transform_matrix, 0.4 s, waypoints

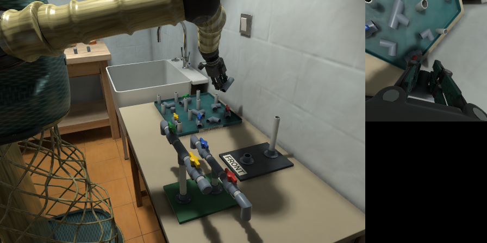R 874 46 189, 43 20 -88, 77 42 48, 26. Base. Camera 278 -1031 653, 30 82 -48, 94 -35 -2
matrix: -0.464 0.773 0.431 0.874 0.885 0.417 0.205 0.046 -0.022 0.477 -0.879 0.189; gripper: 0.026
base: 0.000 0.000 0.000

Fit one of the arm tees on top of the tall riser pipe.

matrix: -0.574 0.522 0.630 0.881 0.710 0.701 0.066 -0.082 -0.407 0.486 -0.773 0.217; gripper: 0.001
